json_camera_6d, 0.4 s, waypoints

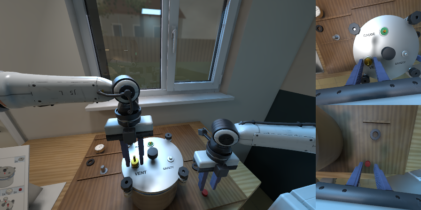R 191 314 411, 0 91 41, 100 -4 7, 38. L -81 195 369, 0 91 41, 99 -7 15, 35. Base. Camera 515, 0 -91 -41
{"right": {"position": [0.191, 0.314, 0.411], "rotation": [-0.083, -0.408, 0.909, 0.997, -0.038, 0.074], "gripper": 0.038}, "left": {"position": [-0.081, 0.195, 0.369], "rotation": [-0.163, -0.402, 0.901, 0.987, -0.066, 0.148], "gripper": 0.035}, "base": [0.000, 0.000, 0.000]}

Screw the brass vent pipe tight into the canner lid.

{"right": {"position": [0.191, 0.314, 0.411], "rotation": [-0.083, -0.408, 0.909, 0.997, -0.038, 0.075], "gripper": 0.038}, "left": {"position": [-0.081, 0.195, 0.369], "rotation": [-0.748, -0.270, 0.607, 0.664, -0.306, 0.682], "gripper": 0.015}, "base": [0.000, 0.000, 0.000]}
